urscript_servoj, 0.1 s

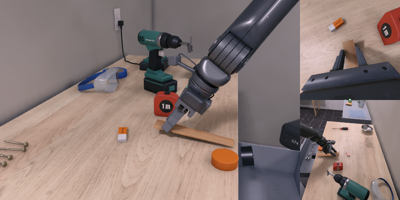R joints -13 19 -17 118 -47 25 -96, 612 -107 941, 40 -41 -82, -72 -70 0, 35. Camera 928 396 1244, -43 -82 -38, -89 46 -1
servoj([-0.2190, 0.3303, -0.2915, 2.0627, -0.8235, 0.4294, -1.6776])
rq_move(175)

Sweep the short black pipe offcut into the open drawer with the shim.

servoj([-0.2043, 0.3190, -0.2601, 2.0271, -0.7782, 0.4749, -1.7250])
rq_move(197)
